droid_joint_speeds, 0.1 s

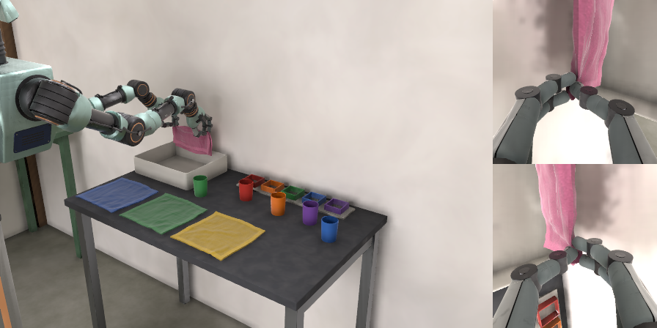R joints 55 -11 45 -3 -59 4, 810 -94 180, 64 14 -75, 76 0 65, 0, tips 0 -5 143, 12 5 148, -12 11 143. L joints 55 -12 45 -4 -59 5, 809 87 181, 64 -14 -76, -76 0 -65, 0, tips 0 2 144, 12 -7 148, -12 -13 143. Torso joints 741. Base. Camera -639 -1422 844, 73 56 -38, 61 -79 -1

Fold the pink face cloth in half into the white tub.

[-0.05, 0.02, -0.24, -0.02, 0.56, -0.03, 1.00, 0.000, 0.000, 0.000, 0.000, 0.000, 0.000, 0.000, 0.000, 0.000, -0.04, 0.00, -0.26, -0.11, 0.54, 0.06, 1.00, 0.000, 0.000, 0.000, 0.000, 0.000, 0.000, 0.000, 0.000, 0.000, 0.000, 0.000, 0.000, 0.00]
